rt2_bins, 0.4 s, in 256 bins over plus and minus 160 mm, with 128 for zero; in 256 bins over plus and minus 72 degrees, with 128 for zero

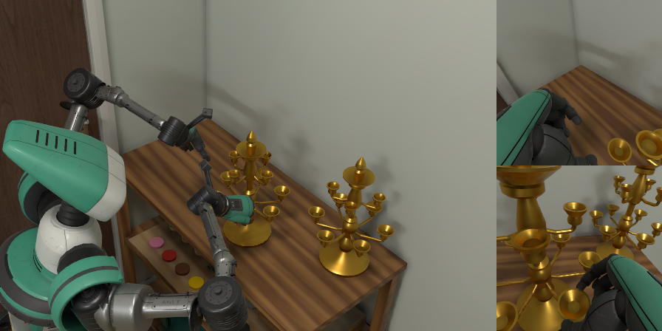R 534 13 162, 17 49 -85, 96 -28 3, 28, tips 16 17 125, 15 75 125, 6 45 63, -10 43 56, -22 41 52. L 509 196 261, 50 -6 -86, -15 -99 -2, 29, tips 15 -16 125, 15 -77 125, 7 -43 74, -10 -40 66, -21 -39 59. Base. Camera -43 -1169 1336, 36 71 -61, 90 -43 4

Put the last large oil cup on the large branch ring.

0 128 128 121 128 128 128 221 127 126 128 128 129 128 128 128 128 128 128 128 128 128 128 128 128 128 128 128 128 177 128 128 128 128 128 128 128 128 128 128 128 128 128 128 128 128 128 128
